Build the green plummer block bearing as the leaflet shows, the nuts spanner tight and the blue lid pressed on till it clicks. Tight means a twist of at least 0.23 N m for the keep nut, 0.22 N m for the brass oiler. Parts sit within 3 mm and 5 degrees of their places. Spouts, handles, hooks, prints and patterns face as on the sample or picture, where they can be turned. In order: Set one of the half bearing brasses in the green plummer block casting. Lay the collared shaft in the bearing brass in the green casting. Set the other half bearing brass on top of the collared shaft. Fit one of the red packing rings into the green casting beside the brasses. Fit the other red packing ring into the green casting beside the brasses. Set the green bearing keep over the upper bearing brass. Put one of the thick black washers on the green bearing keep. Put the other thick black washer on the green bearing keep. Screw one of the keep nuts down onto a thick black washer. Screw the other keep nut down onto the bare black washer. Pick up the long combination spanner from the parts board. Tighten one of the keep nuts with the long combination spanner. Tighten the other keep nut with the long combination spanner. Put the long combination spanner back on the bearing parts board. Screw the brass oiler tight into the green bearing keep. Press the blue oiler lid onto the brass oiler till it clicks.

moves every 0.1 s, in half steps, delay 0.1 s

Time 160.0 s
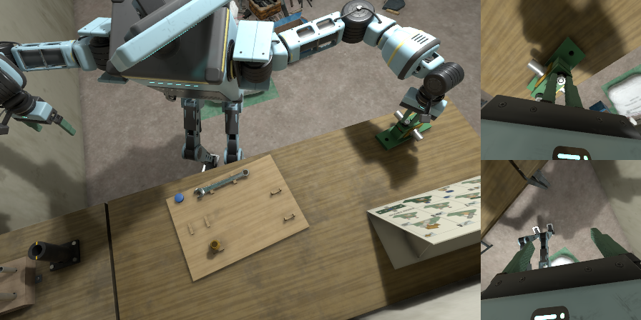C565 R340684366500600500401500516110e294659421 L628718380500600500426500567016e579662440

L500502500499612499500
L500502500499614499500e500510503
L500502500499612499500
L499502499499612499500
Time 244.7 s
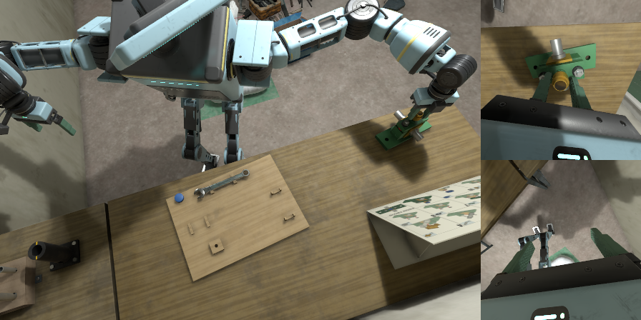C565 R340684366500600500401500516110e294658421 L636716384500600500600500503037e579655437

hold
hold
L501500501500510500500
L501500501500550500492
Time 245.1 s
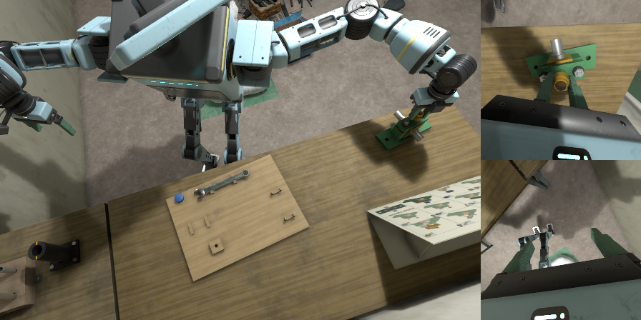C565 R339684366500600500401500516110e294658421 L636716384500600500600500502029e579655437

L501500501501592499500e500512503
L501500501499610499500
L501500501499616499500
L501500501500614497500
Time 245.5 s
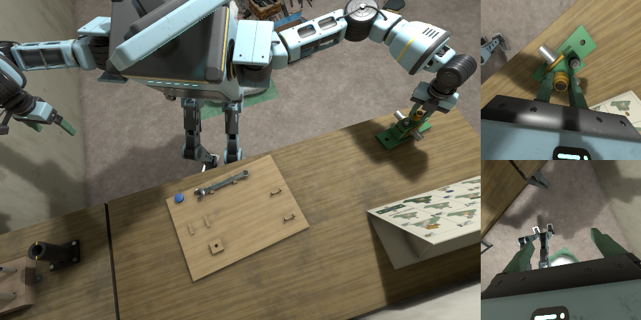C565 R340684366500600500401500516110e294658421 L636716384499600500580500439029e579657437

L503502500500616497500
L503502500499616499500
L503502500499616499500e500512503
L503502500499616499500
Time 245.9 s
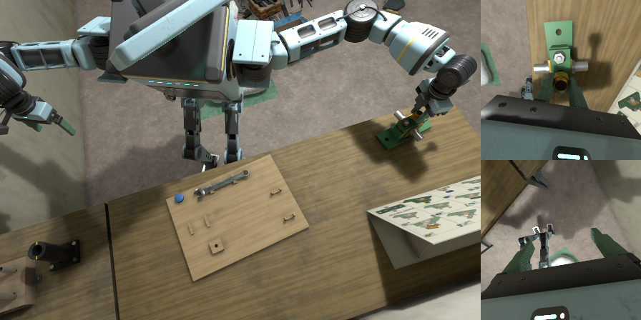C565 R339684366500600500401500516110e294658421 L636716384499600500505500400029e580658437

L503502500499616499500
L503502500499618499500
L503502500499616499500
L503502500499616499500
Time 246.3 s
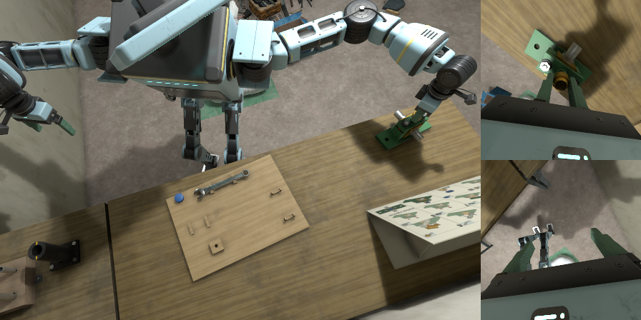C565 R339684366500600500401500516110e294658421 L636716384500600501426500432029e580660437

L503502500499616499500e500510503
L501502499497614500500
L501502499497614500500
L501502499497616500500
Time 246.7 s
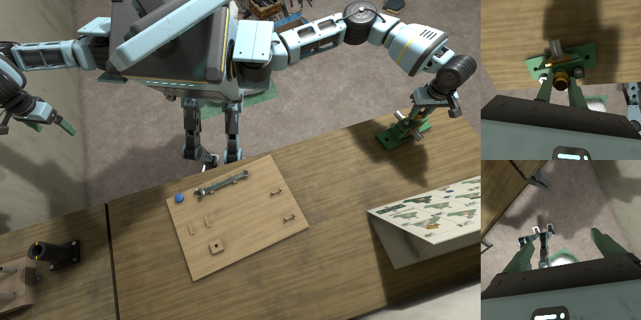C565 R339684366500600500401500516110e294659421 L636716384500600501401500512029e580661437

L501502499499616499500
L501502499500616500500e500508500
L500502500500616500500
L500502500499616499500
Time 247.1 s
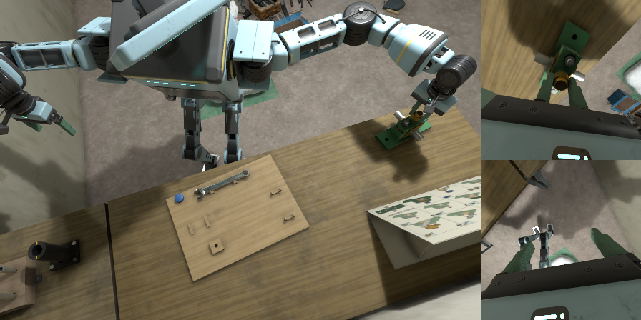C565 R339684366500600500401500516110e294659421 L636716384500600500445500584029e580662437

L500502500500616500500
L500502500500616500500
L500502500499610499500e500508503
L500502500500568500500
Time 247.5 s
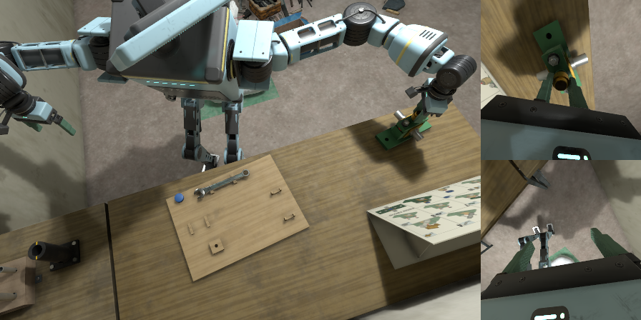C565 R339684366500600500401500516110e294659421 L636716384500600500529500596029e580662437

hold
hold
L501502501500500500500
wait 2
L500502500500500500510
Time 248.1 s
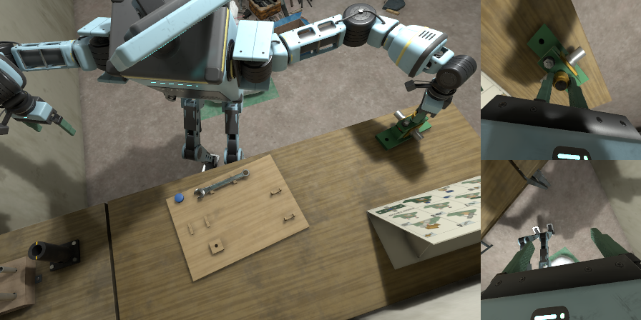C565 R339684366500600500401500516110e294659421 L636716383500600500548500588029e580663437

L500502500500500500508
hold
L500500500
L500500500500492500500
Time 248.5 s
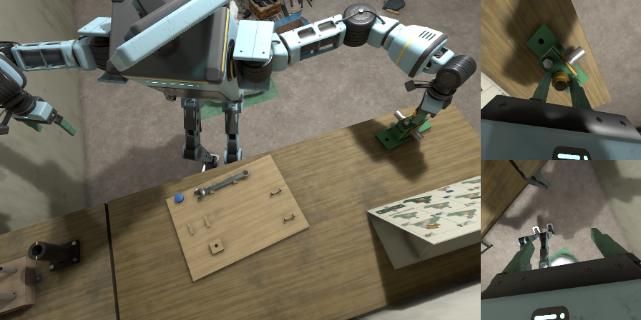C565 R340684366500600500401500516110e294659421 L636716384500600500548500588037e580663437

L500500500500450500500
L500500500500408500500
L500500500500390500500
L500498500500384500500e501504501
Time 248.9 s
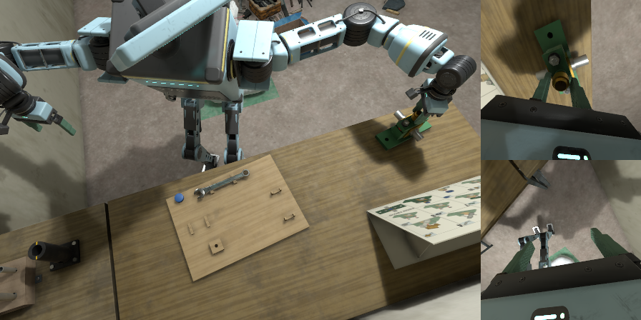C565 R340684366500600500401500516110e294659421 L636716384500600500503500600037e580662437

L500498500500384500500
L500502500500384500500
L500502500500386500500
L500498500499386501500
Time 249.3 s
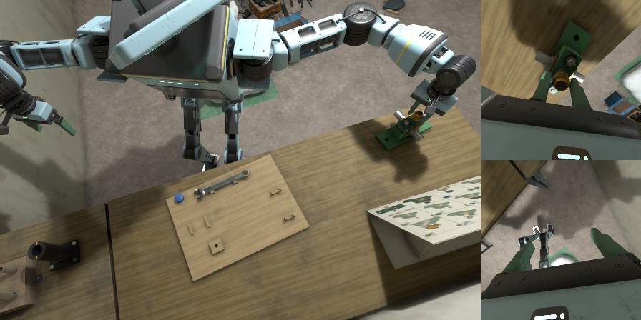C565 R340685366500600500401500516110e294658421 L636716384500600500425500566037e580662438

L500498500499386501500
L500500500500382500500e500502500
L500500500500384500500
L500500500500386500500
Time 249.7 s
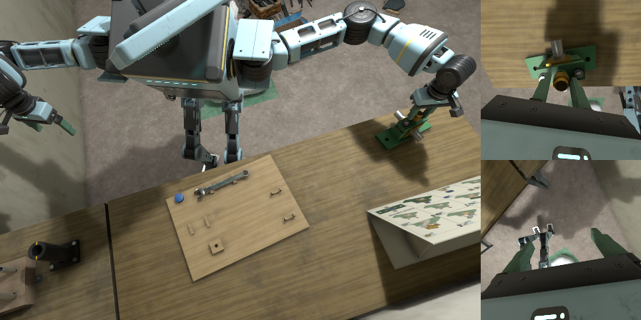C565 R340685366500600500401500516110e294658421 L636716384500600500401500485037e580661438

L500500500500384500500
L499500499499384501500
L500500500499384501500
L501500501500384500500
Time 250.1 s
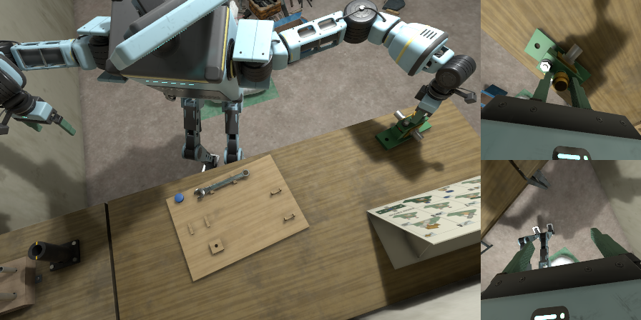C565 R340684366500600500401500516110e294658421 L636716384500600500447500415037e580660438

L500500500501384501500e500500497
L499500499499384501500
L501500499499384501500
L501498501500384500500
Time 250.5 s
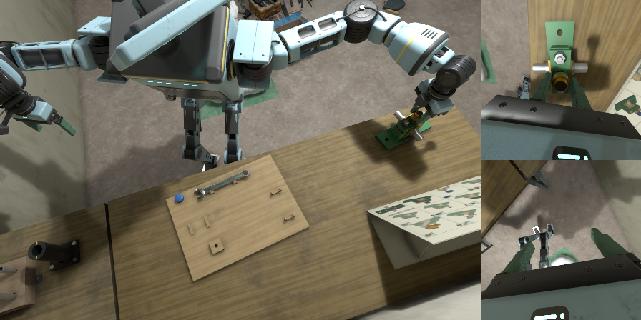C565 R340684366500600500401500516110e294658421 L636716384500600500532500405037e579659437

L500500500500386500500
L499500499500386500500e500496500
L500500500500384500500
L500500500500392500500
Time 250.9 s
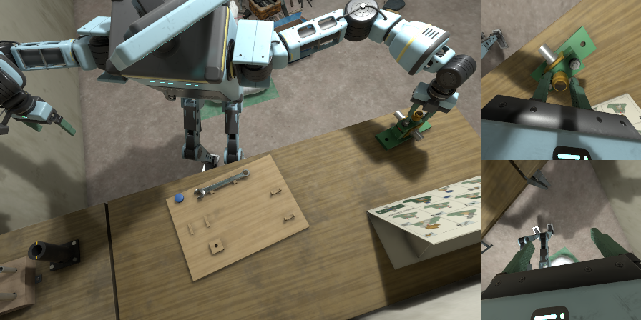C565 R340684366500600500401500516110e294658421 L636716383500600500593500462037e579657437

L500500500500432500500
L500500500499476501500
hold
hold
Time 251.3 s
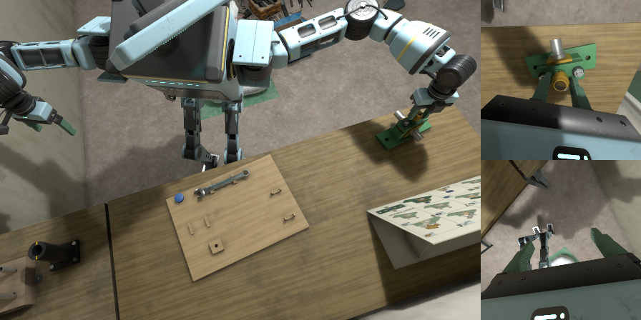C565 R340684366500600500401500516110e294658421 L636716384500600500600500504037e579656437

L500500500500500500486
hold
hold
hold
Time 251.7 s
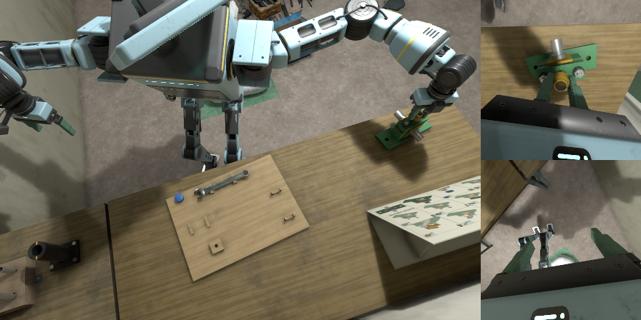C565 R339684366500600500401500516110e294658421 L636716384500600500600501504029e579656437

L500500500501508499500
L501500501501550499492
L501500501500592500500
L501500501500612497500
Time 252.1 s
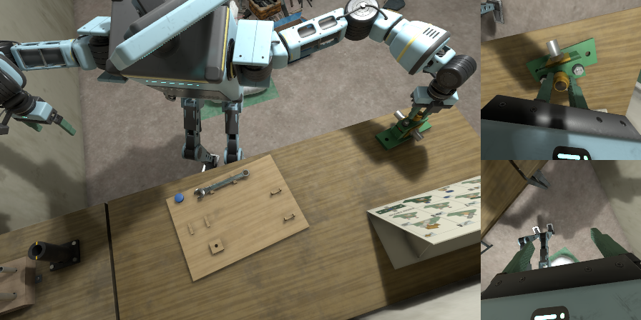C565 R340684366500600500401500516110e294658421 L636716384499600500598501478029e579656437

L503500500500610497500e500512503
L500500500500470500500
hold
hold
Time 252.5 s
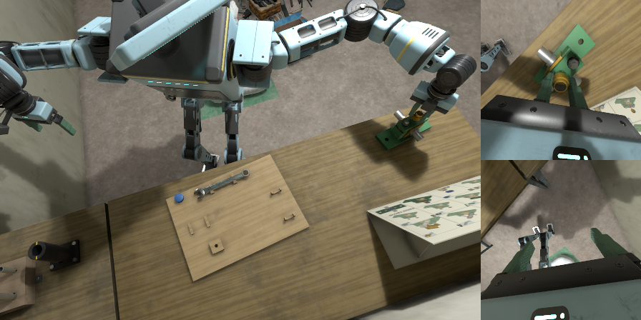C565 R340684366500600500401500516110e294659421 L636716384500600500587500450029e579658437

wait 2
L500500497500500500490
hold
L500500497500502500500
L500500497500510500500
L500500497500518500500
